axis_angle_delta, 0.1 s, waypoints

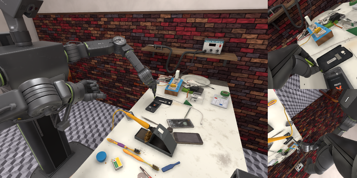R 486 -5 316, 60 76 -24, -79 54 -28, 16, tips 14 20 91, 14 59 92, 5 37 62, -8 34 56, -18 33 50. L 515 483 81, 16 7 -98, 4 -100 -6, 0, tips 14 -29 104, 14 -46 106, 5 -38 53, -8 -34 48, -17 -32 45. Camera 762 -319 558, -40 78 -48, 89 46 0

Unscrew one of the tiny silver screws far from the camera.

right position: -0.1 -0.1 0.0; gripper: 1.5; thumb: 0.0 -0.1 0.0; index: 0.1 0.0 0.0; middle: 0.0 0.0 -0.1; ring: 0.0 0.0 -0.1; little: 0.1 0.0 0.0
left position: 0.0 0.0 0.2; rotation: 0.00 0.02 -1.00 22.5; gripper: 0.0; thumb: 0.2 -2.0 -0.8; index: 0.4 2.0 -1.0; ring: 0.0 0.0 0.0; little: 0.0 -0.1 0.0
